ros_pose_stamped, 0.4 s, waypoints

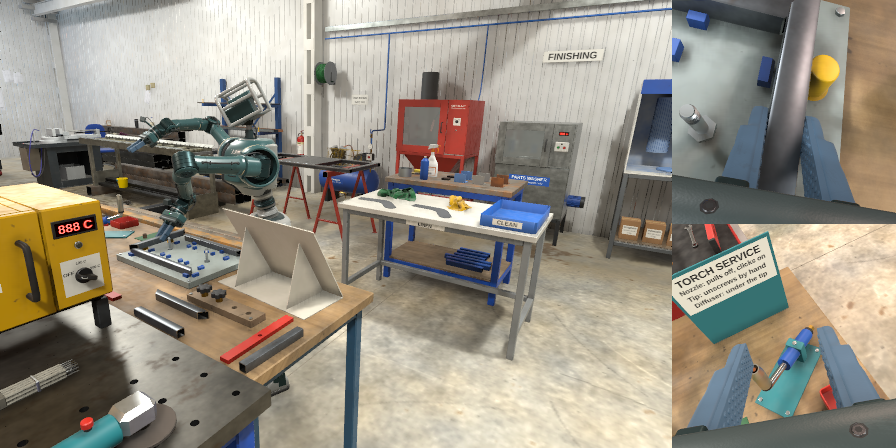R 533 -283 395, 84 18 -52, 21 -98 0, 49. L 458 124 65, 61 34 -71, 49 -87 0, 25. Base. Camera 510 1926 619, -42 -86 -28, -90 43 2
right_pose: {position: {x: 0.5331, y: -0.2835, z: 0.3954}, orientation: {x: -0.866, y: -0.092, z: -0.488, w: 0.050}}
right_gripper: {position: 0.0488}
left_pose: {position: {x: 0.4582, y: 0.1239, z: 0.0648}, orientation: {x: -0.895, y: -0.236, z: -0.366, w: 0.095}}
left_gripper: {position: 0.0247}
base: {forward: 0.0000, left: 0.0000, turn_left: 0.000}

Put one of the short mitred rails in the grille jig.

right_pose: {position: {x: 0.5329, y: -0.2836, z: 0.3954}, orientation: {x: -0.866, y: -0.093, z: -0.489, w: 0.050}}
left_pose: {position: {x: 0.4570, y: 0.1234, z: 0.0559}, orientation: {x: -0.889, y: -0.233, z: -0.381, w: 0.102}}
left_gripper: {position: 0.0000}
base: {forward: -0.0001, left: 0.0000, turn_left: 0.000}
